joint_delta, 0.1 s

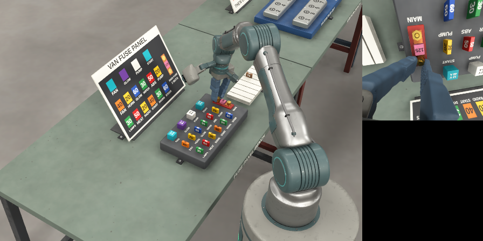R joints 61 58 71 7 53 -25, 376 -580 68, 7 8 -99, 65 75 10, 14. Torso joints 240. Base. Camera 123 967 1346, 18 -72 -67, -97 -25 0

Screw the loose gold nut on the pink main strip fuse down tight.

R503494513511483584495
